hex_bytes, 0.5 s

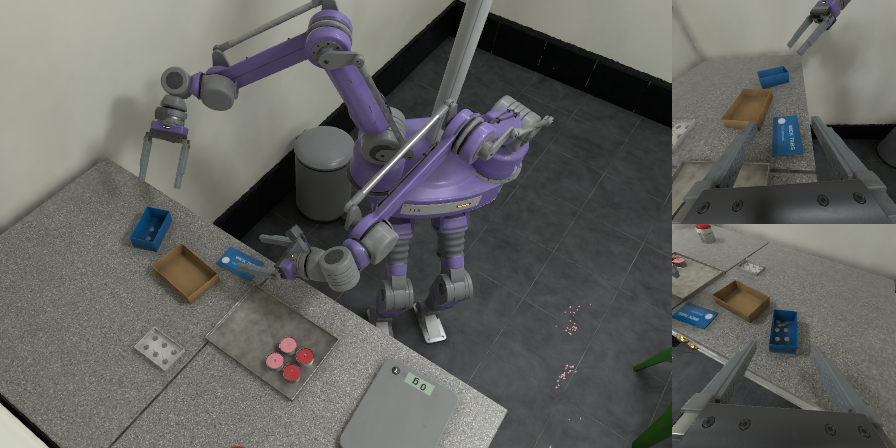R -386 1069 960, -17 63 -75, -98 0 22, 80. L -143 1087 764, -79 42 44, 49 1 87, 80. Camera 1172, 3 79 62, 100 -4 0

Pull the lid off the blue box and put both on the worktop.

done
